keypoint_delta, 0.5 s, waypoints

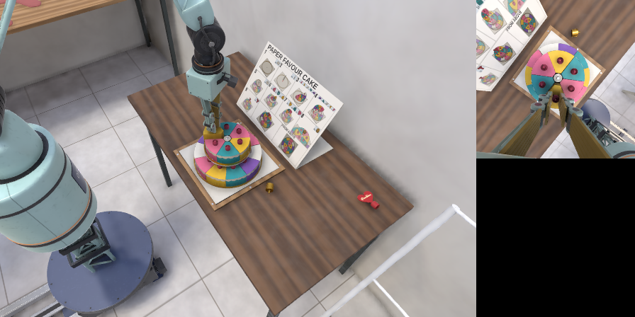R -84 785 731, 0 100 0, -45 0 -89, 18. Base. Camera 971, 0 80 60, 100 0 0

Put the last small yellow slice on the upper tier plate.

R501524498499500495505500505 B499500500
